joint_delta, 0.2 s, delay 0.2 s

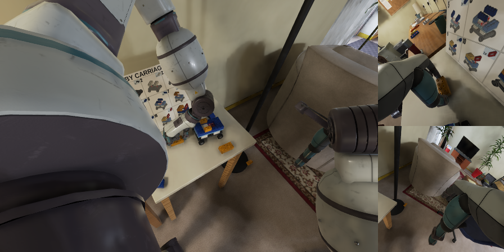R joints 57 9 -46 122 6 -115 49, 597 74 1000, 0 0 -100, 100 0 0, 119, tips 21 -14 152, 30 130 154, 6 130 155. L joints -45 122 9 120 -80 59 33, 316 457 773, 1 0 -100, 99 -14 1, 36, tips 21 -19 153, 21 -96 154, 9 -54 84. Torso joints 496. Base. Head 58 53. Camera 144 63 1455, 31 51 -80, 85 -52 0

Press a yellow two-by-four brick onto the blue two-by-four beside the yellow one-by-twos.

R500500500501500499500500i500500500m500500500 L533485490508519514507485t502470494i504529494m500499496 B500500500
